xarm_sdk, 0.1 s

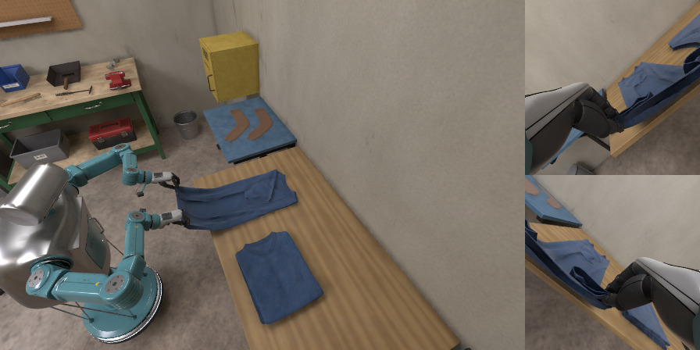R 568 -117 946, 36 0 -93, 93 -1 36, 0, tips 16 39 125, 22 52 126, 4 44 124. L 570 119 948, 36 0 -93, -93 1 -36, 0, tips 15 -36 125, 21 -50 126, 4 -50 125. Base. Camera 666 -802 1924, 26 61 -75, 91 -41 -2
right.set_servo_cartesian([567.6, -117.2, 946.5, 159.0, -0.2, 89.4])
right.set_gripper_position(0)
right.move_thumb(16.0, 39.4, 124.9)
right.move_index(22.0, 51.7, 126.1)
right.move_middle(4.0, 44.4, 124.2)
left.set_servo_cartesian([569.9, 118.9, 947.8, -158.8, 0.0, -90.3])
left.set_gripper_position(0)
left.move_thumb(15.4, -35.7, 125.3)
left.move_index(21.4, -50.1, 125.6)
left.move_middle(4.2, -49.7, 125.5)
base.move(0.0, 0.0, 0.0)

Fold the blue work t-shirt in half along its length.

right.set_servo_cartesian([584.9, -116.6, 974.3, 161.2, -0.1, 89.4])
right.move_thumb(20.8, 80.6, 101.9)
right.move_index(17.5, 22.7, 110.1)
right.move_middle(5.6, 33.8, 117.9)
left.set_servo_cartesian([587.7, 118.6, 974.6, -161.1, -0.1, -90.3])
left.move_thumb(20.9, -78.5, 101.8)
left.move_index(17.5, -22.7, 110.3)
left.move_middle(5.1, -35.8, 117.1)
